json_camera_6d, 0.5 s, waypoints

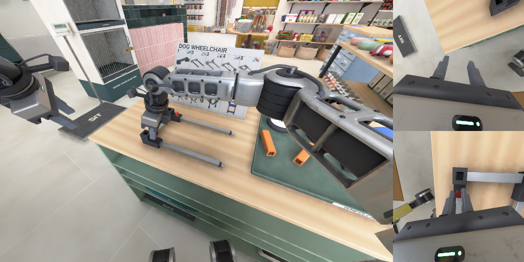R -155 11 493, -27 68 68, 13 -68 72, 15. L -358 -38 382, -5 40 91, 52 79 -32, 44. Base. Head -7 43. Camera 407, 0 -73 -69
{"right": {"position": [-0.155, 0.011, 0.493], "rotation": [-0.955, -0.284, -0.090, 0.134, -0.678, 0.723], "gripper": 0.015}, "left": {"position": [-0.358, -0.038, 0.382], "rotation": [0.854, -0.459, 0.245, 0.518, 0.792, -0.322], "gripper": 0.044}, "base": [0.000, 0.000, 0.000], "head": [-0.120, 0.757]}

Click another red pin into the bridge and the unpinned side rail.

{"right": {"position": [-0.155, 0.020, 0.501], "rotation": [-0.957, -0.279, -0.084, 0.134, -0.678, 0.723], "gripper": 0.000}, "left": {"position": [-0.359, -0.038, 0.382], "rotation": [0.854, -0.459, 0.245, 0.518, 0.792, -0.322], "gripper": 0.044}, "base": [0.000, 0.000, 0.000], "head": [-0.120, 0.757]}
